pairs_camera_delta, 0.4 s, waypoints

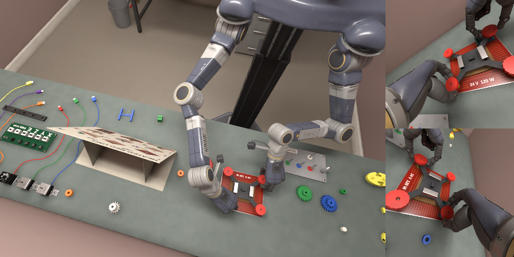R 126 291 840, -4 47 88, 88 44 -19, 36, tips 15 21 124, 24 72 125, 6 72 125, -9 40 63, -21 39 57. L 300 217 886, -3 47 88, -2 -88 47, 37, tips 16 -20 125, 23 -72 126, 7 -72 125, -10 -40 65, -21 -39 58. Base. Camera 921, 3 -47 -88

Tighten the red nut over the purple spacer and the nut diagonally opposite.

R: position x=+1 y=+0 z=+0 rotation rx=-1.5 ry=+17.8 rz=+33.7 grip=-15 thumb thumb_x=+1 thumb_y=+16 thumb_z=-3 index index_x=-1 index_y=-9 index_z=-2 middle middle_x=+0 middle_y=-8 middle_z=-2 ring ring_x=+0 ring_y=+0 ring_z=-3 little little_x=+0 little_y=+0 little_z=-3 | L: position x=+0 y=+0 z=+0 rotation rx=-1.4 ry=+17.8 rz=+33.8 grip=-16 thumb thumb_x=+0 thumb_y=-12 thumb_z=-3 index index_x=+0 index_y=+7 index_z=-2 middle middle_x=-1 middle_y=+7 middle_z=-3 ring ring_x=+0 ring_y=+0 ring_z=-5 little little_x=+1 little_y=-1 little_z=-4 | base forward=+0 left=+0 turn_left=+0.0
